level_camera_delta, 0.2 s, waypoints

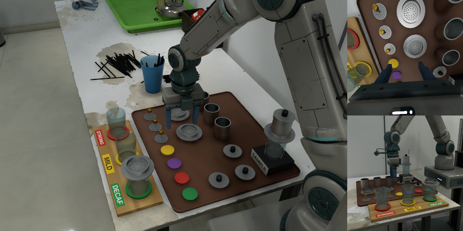R 35 649 776, 0 100 -1, 96 0 27, 72. Camera 743, 1 63 78, 100 -2 0

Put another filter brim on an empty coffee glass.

R522524537500500500500
